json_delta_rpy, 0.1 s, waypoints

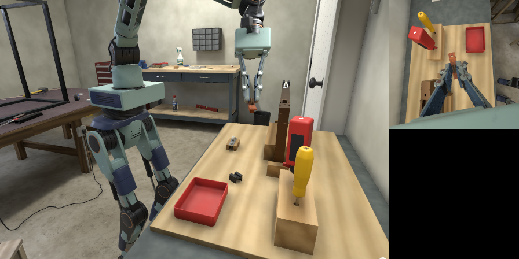R 635 -117 264, 21 -46 -86, -91 -42 0, 12. Camera 835 -728 398, -50 79 -35, 85 53 -3

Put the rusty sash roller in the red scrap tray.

{"arm": {"position": {"x": -23.9, "y": -81.0, "z": -59.7}, "rotation": {"roll": 0.3, "pitch": 0.4, "yaw": 4.5}, "grip": 0.06}}
